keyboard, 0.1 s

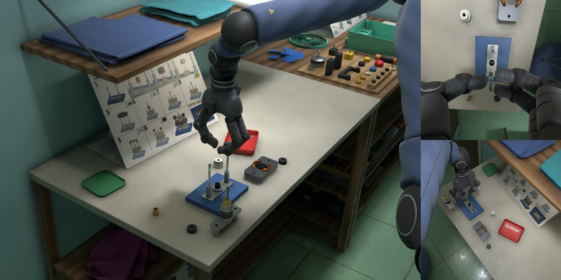R 47 750 1241, -1 100 0, 82 1 -58, 12, tips 0 -18 159, 15 17 160, -15 17 160. Base. Camera 904, 2 50 86, 100 -3 0

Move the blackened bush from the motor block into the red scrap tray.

> f8
